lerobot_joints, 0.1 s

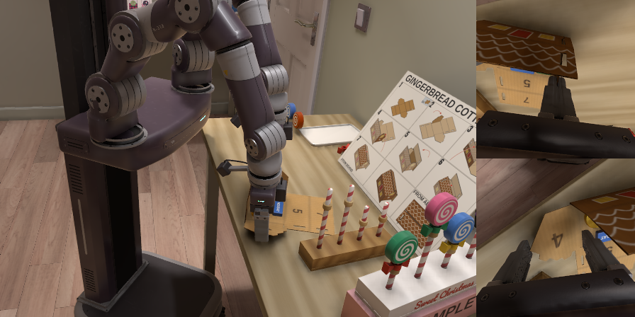R joints 6 27 23 104 23 27 -40, 431 -190 43, 3 18 -98, -23 96 17, 78. L joints -34 20 24 102 -11 29 58, 396 -16 87, 13 2 -99, -24 97 -1, 1. Torso joints 652. Base. Camera 633 -950 633, -30 82 -48, 93 37 6
{"right_j1.pos": 6.3, "right_j2.pos": 27.2, "right_j3.pos": 22.7, "right_j4.pos": 104.2, "right_j5.pos": 23.1, "right_j6.pos": 27.3, "right_j7.pos": -40.1, "right_grip.pos": 83, "left_j1.pos": -34.4, "left_j2.pos": 19.9, "left_j3.pos": 24.3, "left_j4.pos": 102.0, "left_j5.pos": -11.0, "left_j6.pos": 28.5, "left_j7.pos": 57.6, "left_grip.pos": 1, "t1.pos": 652.2, "forward.pos": 0.0, "left.pos": 0.0, "turn_left.pos": 0.0}

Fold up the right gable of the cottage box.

{"right_j1.pos": 3.9, "right_j2.pos": 24.8, "right_j3.pos": 21.1, "right_j4.pos": 105.9, "right_j5.pos": 19.6, "right_j6.pos": 28.8, "right_j7.pos": -34.7, "right_grip.pos": 83, "left_j1.pos": -35.3, "left_j2.pos": 20.8, "left_j3.pos": 24.0, "left_j4.pos": 100.8, "left_j5.pos": -12.5, "left_j6.pos": 29.7, "left_j7.pos": 59.6, "left_grip.pos": 1, "t1.pos": 652.2, "forward.pos": -0.1, "left.pos": -0.2, "turn_left.pos": 0.0}
